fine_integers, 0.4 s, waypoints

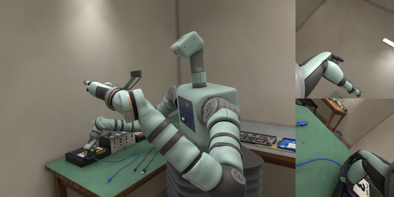R 552 -278 37, -3 4 -100, 77 64 0, 0, tips 17 31 90, 16 43 91, 5 38 52. L 451 219 496, -7 -100 5, -98 6 -21, 61, tips 13 11 103, 13 -89 104, 5 -37 63. Base. Camera 432 950 566, -17 -97 -17, -98 18 -5
55191,-27763,3673,-13195,-28020,-404,0,1682,3102,8965,1648,4297,9081,527,3775,5247,45089,21888,49571,10119,-13436,13366,6078,1273,1060,10322,1308,-8880,10392,489,-3676,6277,0,0,0

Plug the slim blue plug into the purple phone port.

55614,-28683,3593,-13269,-27966,-377,0,1713,4661,7990,1942,2855,8007,525,3789,5317,45270,21617,49558,10139,-13452,13347,6051,1266,1024,10334,1384,-8896,10429,481,-3615,6327,10,-21,-4
